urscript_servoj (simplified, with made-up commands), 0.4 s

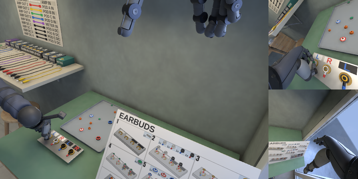R joints 120 33 -75 104 87 -103 69, 480 -100 582, 0 0 -100, 100 0 0, 96, tips 15 -12 123, 21 106 124, 4 106 125, -13 107 122, -28 104 102. L joints -22 57 -33 128 3 -102 137, 231 373 23, 0 0 -100, -9 -100 0, 1, tips 18 -34 106, 19 -57 107, 7 -44 68, -10 -41 61, -22 -40 55. Torso joints 779. Base. Camera 350 -301 618, 35 80 -49, 93 -37 6
right: servoj([2.0976, 0.5842, -1.3023, 1.8099, 1.5211, -1.7914, 1.2073])
right: rq_move(0)
right: set_thumb([0.015, -0.012, 0.123])
right: set_index([0.021, 0.106, 0.124])
right: set_middle([0.004, 0.106, 0.125])
right: set_ring([-0.013, 0.107, 0.122])
right: set_little([-0.028, 0.104, 0.102])
left: servoj([-0.3798, 0.9916, -0.5770, 2.2394, 0.0486, -1.7809, 2.3923])
left: rq_move(253)
left: set_thumb([0.018, -0.034, 0.106])
left: set_index([0.019, -0.057, 0.107])
left: set_middle([0.007, -0.044, 0.068])
left: set_ring([-0.010, -0.041, 0.061])
left: set_little([-0.022, -0.040, 0.055])
set_torso([0.779])
set_base([0.000, 0.000, 0.0000])

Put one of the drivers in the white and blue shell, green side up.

left: servoj([-0.3799, 0.9930, -0.5753, 2.2420, 0.0507, -1.7828, 2.3915])
left: rq_move(238)
left: set_thumb([0.018, -0.031, 0.106])
left: set_index([0.018, -0.062, 0.107])
left: set_middle([0.007, -0.044, 0.069])
left: set_little([-0.021, -0.040, 0.055])
set_base([0.000, 0.000, 0.0002])
